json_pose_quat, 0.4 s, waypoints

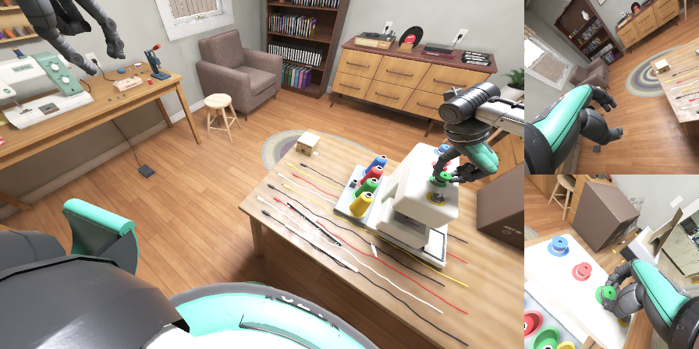R 551 -338 265, 1 1 -100, -2 -100 -1, 21, tips 15 26 124, 24 62 125, 6 63 125, -10 42 56, -22 42 51. L 319 399 547, 13 0 -99, -99 0 -13, 40, tips 15 -19 125, 24 -74 126, 6 -74 125, -10 -40 66, -21 -40 59. Base. Head 20 48. Camera 94 28 644, 59 23 -77, 34 -94 -2
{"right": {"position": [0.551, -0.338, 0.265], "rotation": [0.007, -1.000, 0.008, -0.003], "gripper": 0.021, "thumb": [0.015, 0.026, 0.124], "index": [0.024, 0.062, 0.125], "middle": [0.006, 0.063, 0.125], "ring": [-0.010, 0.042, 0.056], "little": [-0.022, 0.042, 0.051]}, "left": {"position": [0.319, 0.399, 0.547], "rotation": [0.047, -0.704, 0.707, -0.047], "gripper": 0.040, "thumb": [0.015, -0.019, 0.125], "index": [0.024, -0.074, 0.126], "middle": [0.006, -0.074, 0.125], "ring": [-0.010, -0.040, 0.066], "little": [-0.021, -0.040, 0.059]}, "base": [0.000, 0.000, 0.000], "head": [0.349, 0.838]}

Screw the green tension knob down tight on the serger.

{"right": {"position": [0.549, -0.338, 0.265], "rotation": [0.008, -0.999, 0.047, 0.001], "gripper": 0.025, "thumb": [0.015, 0.024, 0.124], "index": [0.024, 0.064, 0.125], "middle": [0.006, 0.065, 0.125], "ring": [-0.011, 0.042, 0.056], "little": [-0.022, 0.041, 0.051]}, "left": {"position": [0.318, 0.399, 0.548], "rotation": [0.048, -0.704, 0.707, -0.048], "gripper": 0.041, "thumb": [0.016, -0.019, 0.125], "index": [0.024, -0.075, 0.126]}, "base": [0.000, 0.000, -0.001], "head": [0.344, 0.836]}
